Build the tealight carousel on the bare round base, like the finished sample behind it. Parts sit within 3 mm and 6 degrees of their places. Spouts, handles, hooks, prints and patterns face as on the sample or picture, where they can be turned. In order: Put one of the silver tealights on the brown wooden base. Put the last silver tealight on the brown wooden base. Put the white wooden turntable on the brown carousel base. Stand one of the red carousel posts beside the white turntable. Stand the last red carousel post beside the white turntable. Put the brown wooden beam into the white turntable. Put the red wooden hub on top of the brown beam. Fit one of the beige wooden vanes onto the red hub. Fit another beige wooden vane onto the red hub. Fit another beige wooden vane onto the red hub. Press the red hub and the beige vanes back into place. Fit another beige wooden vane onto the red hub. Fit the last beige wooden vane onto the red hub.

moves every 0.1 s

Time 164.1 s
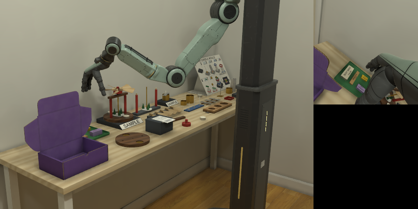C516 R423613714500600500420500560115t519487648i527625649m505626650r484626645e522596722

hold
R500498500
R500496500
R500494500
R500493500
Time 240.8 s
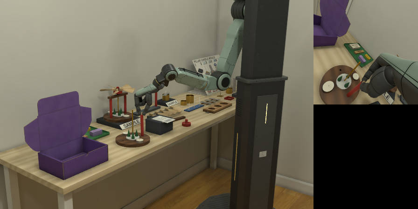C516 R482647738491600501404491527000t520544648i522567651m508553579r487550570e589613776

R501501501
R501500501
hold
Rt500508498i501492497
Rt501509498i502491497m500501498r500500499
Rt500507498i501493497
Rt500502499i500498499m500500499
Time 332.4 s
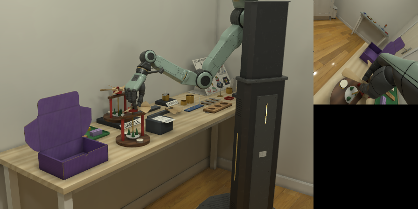C516 R476635724501600505441505420001t519541648i522568650m508554578r487550570e564610775

R499503499
R499504499501500498500
R499504499501500498500
R499502500t502505499i500495499m500500501r500501500
Rt502506499
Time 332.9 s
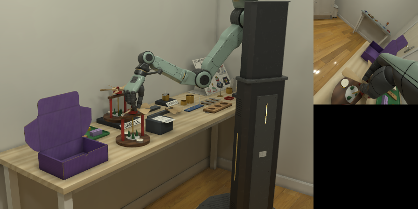C516 R475637724504600506441507420001t520541648i522568650m508554578r487550570e562609774

Rt502507498i501493498m500500499r500501499
Rt501509497i501491497
Rt501510497i501490497m500500498r500501498
Rt502511497i502489497
Rt502512496i502488496m500500499
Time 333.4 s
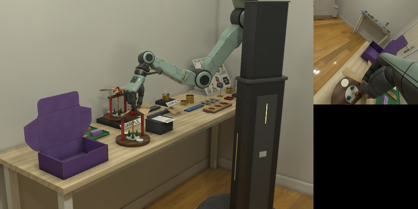C516 R475637724504600506441507420000t520542648i522568650m508554577r487552568e562609774

Rt501506498i501494498
R500500500t499500500i500501500m500500501r500499501
Rt500499500
Rt500499500i500501500r500500501
Rt500499500i499501500
Rt500499500
Ri499501500
Ri500501500
R501500499
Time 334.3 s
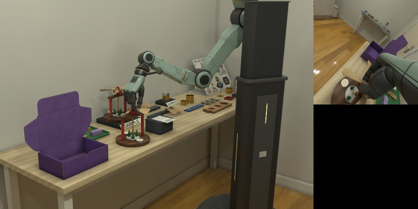C516 R475637724504600506441507420003t520539648i521570651m508554578r487551569e562609774

R502499499i500503500m500498504r500498505
R502497499t500501500m500500505r500498507
R501494499m500501506r500498508
R501492499m500501505r500499506
R502492499m500501504
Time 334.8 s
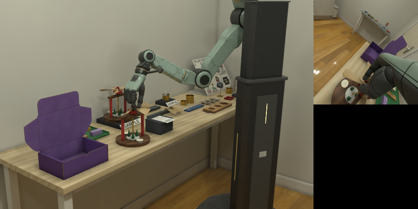C516 R476635723504600506441507420004t520540648i521573651m508554584r487549577e562609773

R501494500
R500497500m500500502r500500501
hold
Rm500499502
hold
R501498500
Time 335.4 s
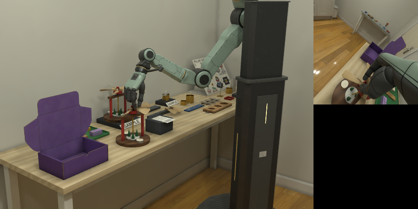C516 R476633723504600506441507420004t520540648i521573651m508553588r487548580e562608773

R501491500m500499501e499491500
R500483500e499482500
R500477500e499478500
R501475500e498478500
R500476500e498478500
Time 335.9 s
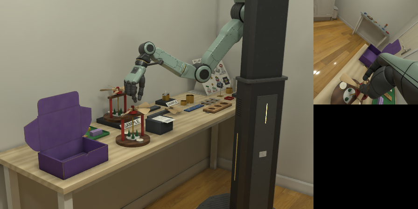C516 R476623723504600506441507420003t520540648i521573651m508552589r487548580e561600773

R500479500e499479500
R500482500e500480500
R500489500e501484501
hold
hold
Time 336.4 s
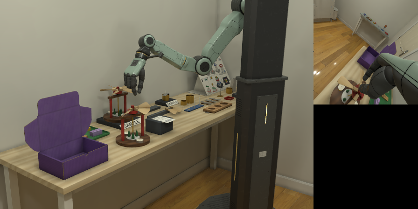C516 R476616723504600506441507420003t520540648i521573651m508552589r487548580e562591773

hold
hold
hold
R501495503t499497500i499503499
R503492507500501500500t500494500i499506499
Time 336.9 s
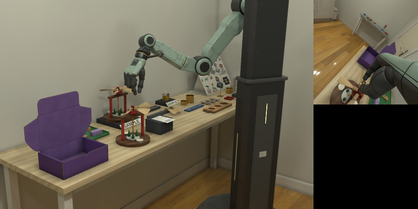C516 R476614724504600506441507420005t519539648i521574650m508552589r487548580e562591773

R506496518500504500500i499505500
R509502530500508499500
R512508538500517499500
R513513542500525500500
R513516541500528500500
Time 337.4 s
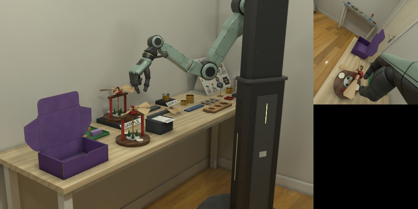C516 R482618742506600504419507441012t520534648i520578650m508552589r487548580e571599780

R512515540501530500500
R511515538501530500500
R511516538501530500500
R512516539501530500500
R512515539501530500500
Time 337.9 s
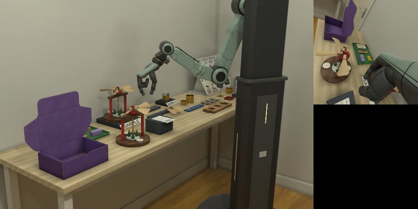C516 R489627764507600500400507495012t520534648i520578650m508552589r487548580e588607786

R511515538501530500500
R511516538501530500500
R511516538501530500500
R512516539501530500500
R512515539501530500500
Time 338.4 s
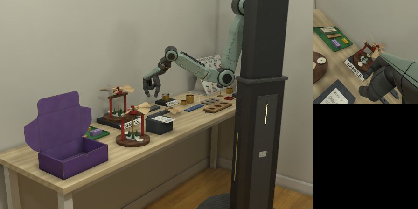C516 R496635785506600496414507550012t520534648i520578650m508552589r487548580e598610790

R512515539501530500500
R512516538501530500500
R512516538501530499500
R511515538502530499500
R511515538502531500500
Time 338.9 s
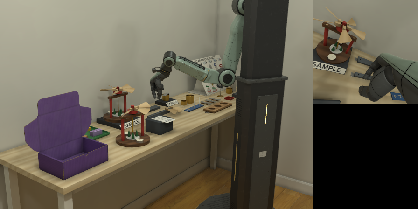C516 R502644806503600494456507589012t520534648i520578650m508552589r487548580e600610792

R511516538501530500500
R512516539501530499500
R512515539501530499500
R511515538501530499500
R511515538501530500500
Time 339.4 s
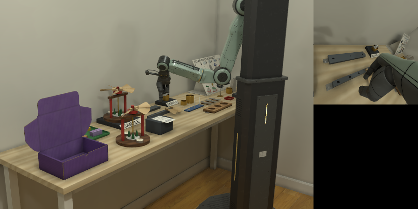C516 R509652828499600493512507599012t520534648i520578650m508552589r487548580e595609795

R512515538501530500500
R512515538501530499500
R512517539501529499500
R512520540501526499500
R512523539501521499500
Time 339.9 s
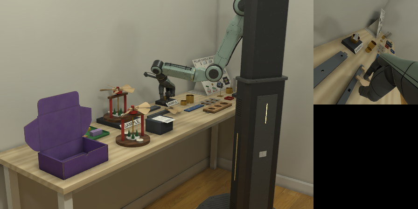C516 R515661848497600495558506581012t520534648i520578650m508552589r487548580e586606803

R509526528501512500500
R505527515501505500500
R502521506
R500514501
R500507499
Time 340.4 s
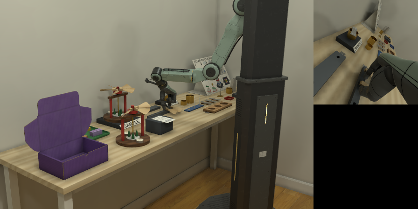C516 R517674856497600496568505574012t520534648i520578650m508552589r487548580e583604807

hold
hold
Rt500501501i501497500
R500500500500500501500t500504501i501494500
Rt500505500
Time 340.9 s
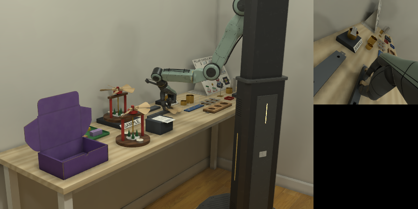C516 R517674856496600496567505574008t520536649i521575650m508552589r487548580e583605806

Rt500506500i500494500
Rt499506500i500494500
Rt500505500i501494500
Rt500505500i501494500
Rt501505498i501495498
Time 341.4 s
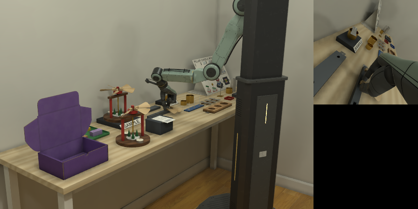C516 R517674856496600496567505574000t519541650i522569651m508552589r487548580e583605806

Rt501512496i502488495m500500497r500500497
Rt502519493i503482492m500500496r500500496
Rt502519493i503481492
Rt502519493i503481493m500500496r500500497
R500497500m500500496r500500497
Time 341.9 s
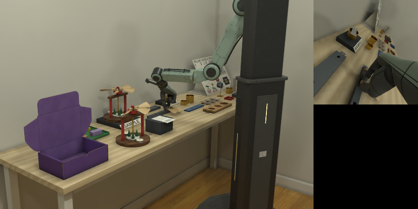C516 R517674856496600496567505574000t519543648i522568650m508552584r487549575e583605806

R500492500m500500496r500500497
R500488500m500500496r500501497
R500484499m500500496r500501497
R498481493500498500500
R494478484500496500500m500500497r500501497
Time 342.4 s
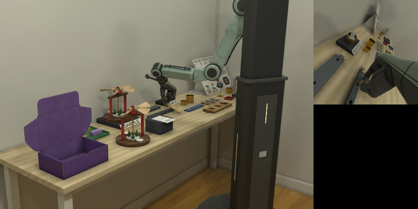C516 R517665854496600496566505575000t519543648i522568650m508553578r487550570e584605806

R489478472500490499500
R484481462500482499500t503518494m500501498r500501498
R482484455500475499500
R482484453500472499500m500501499r499501499
R482484454500471499500
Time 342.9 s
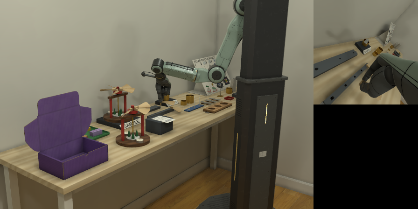C516 R508655831499600496530504595000t519543648i522568650m508554576r486551568e588607797

R482485455500471499500
R481484455500471500500
R482484455500471500500
R482484454500471500500
R482484454500471500500
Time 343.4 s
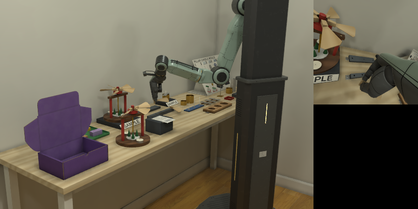C516 R497646806503600499474502596000t519543648i522568650m508554576r486551568e591608790

R482484455499471500500
R482484455499470501500
R481484454500470501500
R481484454500471501500
R481483454499471501500
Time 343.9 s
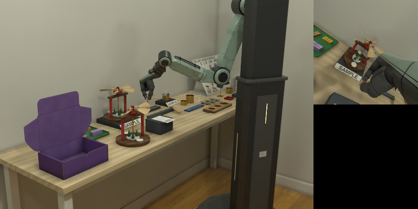C516 R487637780503600501426501567000t519543648i522568650m508554576r486551568e590607785

R482484455499471500500
R482484455500471500500
R482484455500471501500
R481483454499471501500
R482484455499471501500
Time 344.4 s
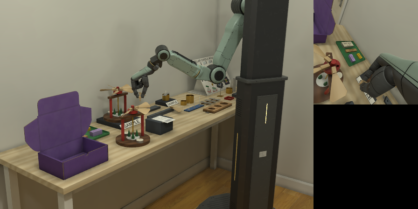C516 R477628754501600504401500517000t519543648i522568650m508554576r486551568e583604780

R481485454499472501500
R481487454499474501500
R484496461498479501500
R488511471498487500500
R493518483499494500500
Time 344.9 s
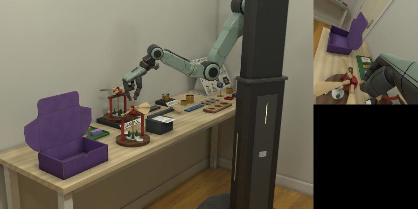C516 R469627734499600504402500479000t519543648i522568650m508554576r486551568e573599774

R497516494
R499510500
R500505502
hold
hold
hold
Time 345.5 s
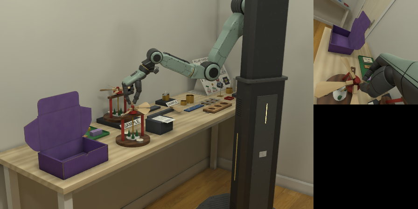C516 R469631733499600503402499478000t519543648i522568650m508554576r486551568e574599774

R499502500500499501500
R499504500500499502500
R500505500500500502500
R500505500
R500506500
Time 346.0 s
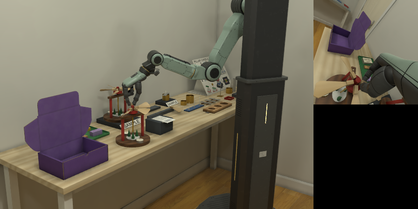C516 R468633733496600503403497477000t519543648i522568650m508554576r486551568e575600775

R500505500
hold
hold
hold
R501502500500499501500
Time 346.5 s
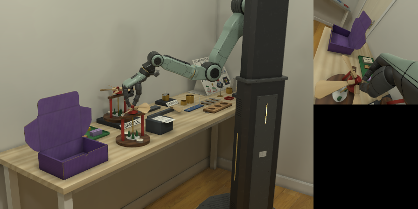C516 R468634733496600503403497477000t519543648i522568650m508554576r486551568e575600775

R501503500500498501500
R501504501500498501500t504518494
R500507501
R500509500
R501511500
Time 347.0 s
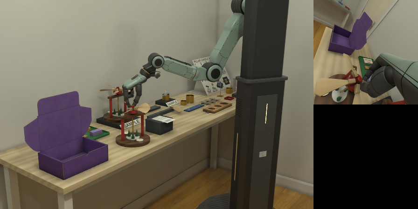C516 R468636733494600503403495475000t519543648i522568650m508554576r486551568e576601776

R501512500
R500513500
R501514500
R501515499500500499500t503518494
R501512499
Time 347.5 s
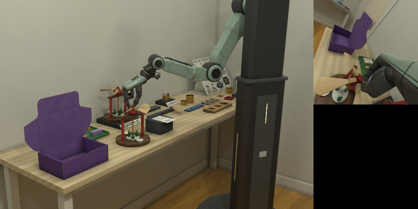C516 R468637733494600502403494475000t519544648i522568650m508554576r486551568e577601776

R500508499
R500503498
R500500498
R500499499
hold
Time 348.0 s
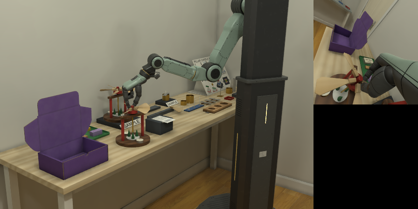C516 R468637733495600503403496475000t519544648i522568650m508554576r486551568e576601776

hold
hold
Rt501509497i502490497
Rt500501500i500499500
Rt500499500i500501500
hold
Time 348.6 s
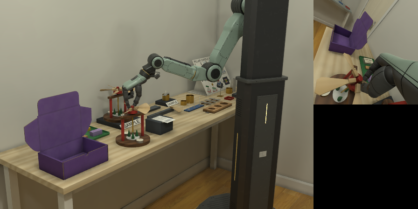C516 R468636733495600503403496475001t518542649i522570651m508554576r486551568e576600776

Rt500499500i500501500
hold
Rt501498500i500502500
hold
Rt501498499
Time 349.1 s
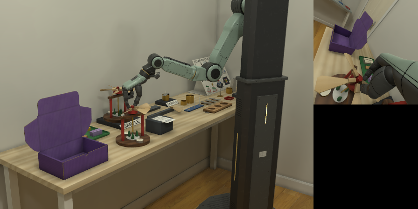C516 R468636733495600503403496475004t519540648i522572651m508554576r486551568e576600776

hold
Rt500499500
R500499502
R500497502
R500494502i499501499m500500502r500499502
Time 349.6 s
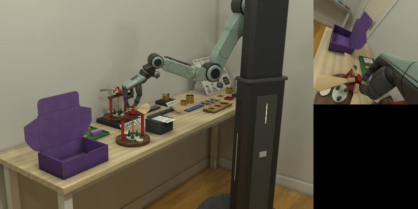C516 R468636733495600503403496475005t519539648i522572651m508554576r486551568e576601776

R499493502t500501500m500499506r500499506
R499492501t501501500m500497507r501497508
R500494501m500499508r501498508
R500497500m500501505r501499506
Rm500501505r500500504
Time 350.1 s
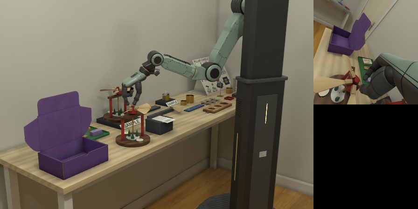C516 R468633734495600503403496475004t519539648i521573650m508552585r487548577e576600776

hold
hold
Rm499500502
R500499501t500497500i500503500
R500495501t500494500i499506500
R501489501
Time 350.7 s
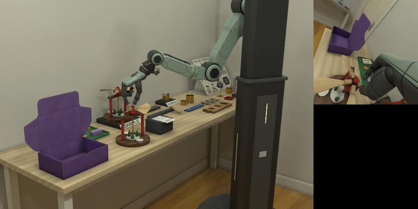C516 R468631734495600503403496475010t519536648i521577650m508553590r487548579e575600776

R504483509500502500500
R508481519500505500500
R514489532500511499500
R519499544500518499500
R521507548500524499500
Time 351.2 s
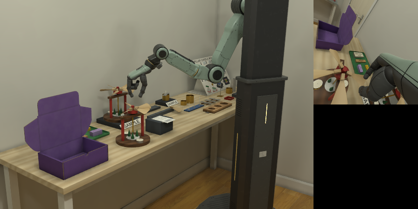C516 R475626750496600503400496497013t519534648i520579650m508553590r487548579e580603780

R521512547500528499500
R520515547500529498500
R520516547500529498500
R520515548500530499500
R520516549500530499500
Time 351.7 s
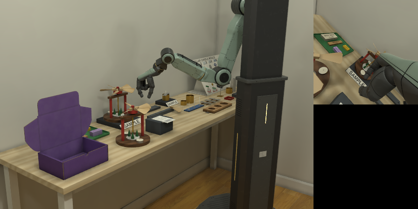C516 R486634776499600502414498550013t519534648i520579650m508553590r487548579e592608785

R521516548500529498500
R520516548500529498500
R520516548500529499500
R520516548500530499500
R521516548500530499500
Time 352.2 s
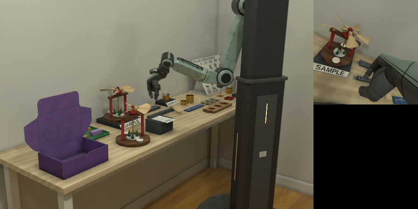C516 R498643803502600499454502589013t519534648i520579650m508553590r487548579e596610790

R521516549500529499500
R521516549500529500500
R521516549500530500500
R520516548500530499500
R520515548500529499500
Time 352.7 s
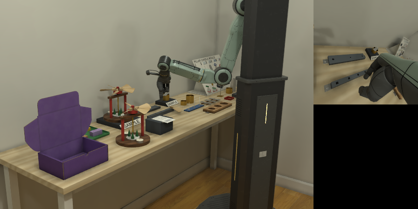C516 R509651829500600496508504600013t519534648i520579650m508553590r487548579e596609795

R521516548500529500500
R521516548500529500500
R521516548500529500500
R521516548500528500500
R520518546500523500500
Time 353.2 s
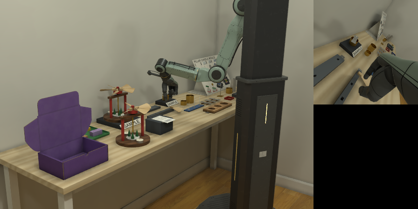C516 R521660856497600495558506581013t519534648i520579650m508553590r487548579e590608803

R518522542501517500500
R512525529501510500500
R507526515
R503521506
R501514501
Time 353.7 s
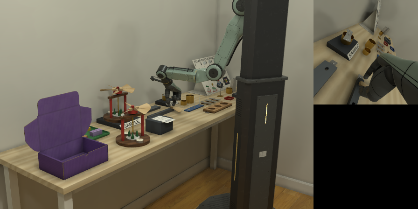C516 R526672867497600495568505573013t519534648i520579650m508553590r487548579e588606809

R500507500
hold
hold
R500499499500501501500t500501500i500499500
R500499499501501501500t500504500i500496500
hold
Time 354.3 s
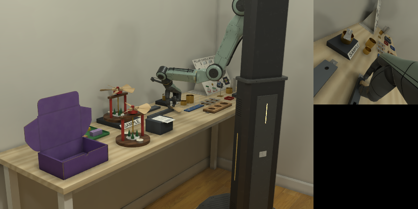C516 R526674867496600496568506573012t519534648i520578650m508553590r487548579e589606809

Rt500504500i500496500
Rt500503500i501496500
Rt500503500i501496500
Rt500503500i501496500
Rt500503500i500496500
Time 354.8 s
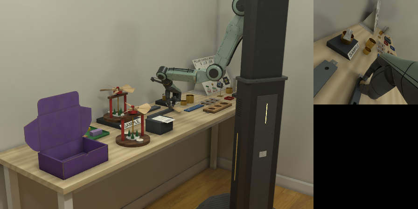C516 R526674867496600497568505573002t520540648i522571650m507553590r487548579e589606808

Rt500503500i500496500
Rt500501500i500496500
R500499500t500505498i501495498m500500499r500500499
R500495500t501512496i502489495m501500496r500500497
R500491500t502519494i503484493r500500496
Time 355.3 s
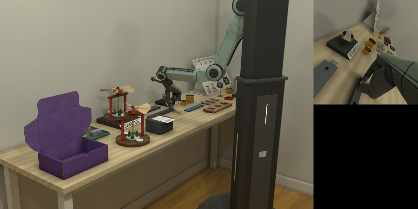C516 R526673867496600497568505573000t520542648i522568650m508553588r487549578e589606808

R500486499m500500496
R500482496t502517494m500500496r500500497
R498480486500497500500m500500496r500500497
R496480475500492499500m500500496r500500497
R494481464500483499500m500500496r500501497
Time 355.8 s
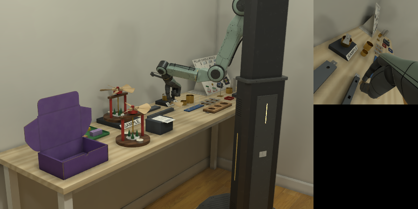C516 R525663861496600497564505577000t520543648i522568649m508553582r487549573e591607805

R492482458500476499500m500500496r500501497
R493485458500472499500
R493488461499470499500m500501497r500501497
R493489462499470499500
R492489462500470500500
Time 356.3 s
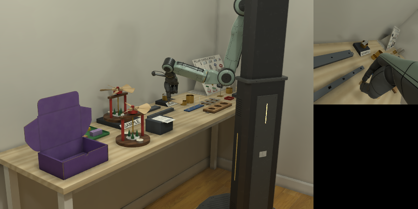C516 R521655840500600496522504597000t520543648i522568649m508553577r487550569e603611797

R491489462500470500500r500502499
R491488463499470500500
R491488463499470500500
R490488463500470500500
R489488463500471500500
